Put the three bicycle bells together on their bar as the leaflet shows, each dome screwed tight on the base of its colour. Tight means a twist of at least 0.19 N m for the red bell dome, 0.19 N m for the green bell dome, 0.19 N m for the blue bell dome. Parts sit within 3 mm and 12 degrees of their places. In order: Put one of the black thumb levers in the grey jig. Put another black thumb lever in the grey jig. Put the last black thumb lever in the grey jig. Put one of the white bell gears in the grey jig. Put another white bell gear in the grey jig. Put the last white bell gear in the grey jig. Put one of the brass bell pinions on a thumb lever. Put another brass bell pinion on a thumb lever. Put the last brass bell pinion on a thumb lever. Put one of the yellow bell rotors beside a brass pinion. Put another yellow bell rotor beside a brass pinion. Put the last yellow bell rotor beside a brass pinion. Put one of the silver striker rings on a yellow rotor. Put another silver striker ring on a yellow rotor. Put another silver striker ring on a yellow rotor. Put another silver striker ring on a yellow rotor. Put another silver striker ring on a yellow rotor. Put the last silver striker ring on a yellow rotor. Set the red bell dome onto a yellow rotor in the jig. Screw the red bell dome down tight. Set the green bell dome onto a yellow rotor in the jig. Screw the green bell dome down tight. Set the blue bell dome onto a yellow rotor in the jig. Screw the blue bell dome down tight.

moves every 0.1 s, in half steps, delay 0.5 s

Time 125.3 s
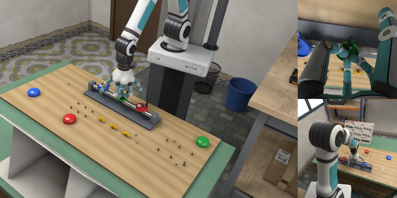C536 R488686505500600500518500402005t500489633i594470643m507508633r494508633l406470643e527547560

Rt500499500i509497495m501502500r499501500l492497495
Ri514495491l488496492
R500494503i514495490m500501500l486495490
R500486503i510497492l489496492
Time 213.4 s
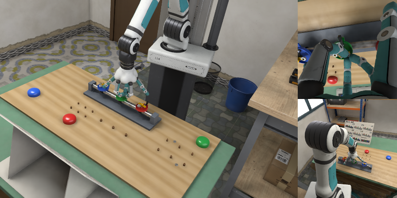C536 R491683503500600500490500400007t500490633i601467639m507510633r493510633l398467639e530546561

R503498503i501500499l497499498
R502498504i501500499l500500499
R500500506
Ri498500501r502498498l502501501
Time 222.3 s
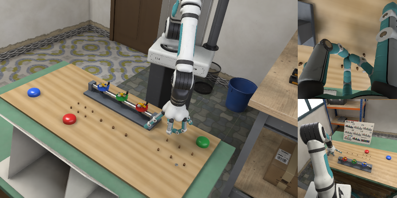C536 R541686463500600500513500401007t500490632i600468640m507509633r493509632l398467639e544553541

R436498558501568501500i497501502m497498497
R455500540501546501500i496501502
R473498524501528501500
R488500513
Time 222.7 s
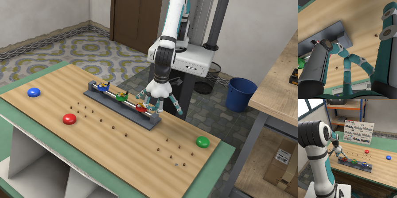C536 R522677480501600500444500417007t500490632i599468640m507509633r493509632l398467639e539546555

R496498504500504500500
R499498501
hold
R500500503
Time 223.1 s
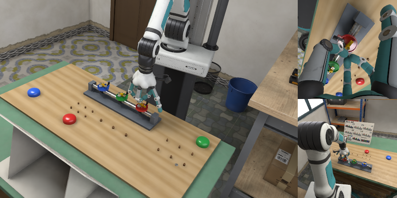C536 R509677491500600500414500449007t500490632i595469642m507510632r493509632l398467639e537545560

R500504503
R502508504
R502516504
R500520503
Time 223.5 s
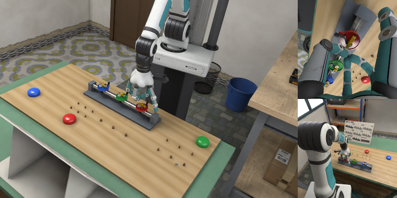C536 R508677491500600500412500452007t500490632i593469643m507510632r493509632l398467639e536545560

R500518503
R500512503
R500508503
R499504501
R497502503
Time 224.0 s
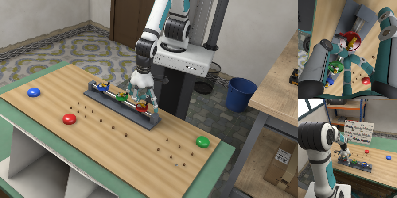C536 R509680492500600500412500452007t500490632i593469643m507510632r493509632l398467639e536545558

hold
hold
R499498501m497498498r503499498
R500498500
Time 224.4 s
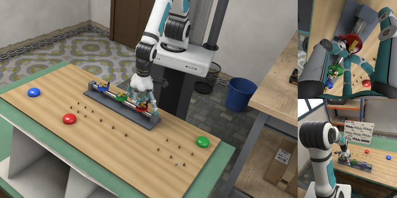C536 R509683492500600500412500452007t500490632i593469643m507510632r493509632l398467639e535546557

hold
R501498501
R503498503
hold
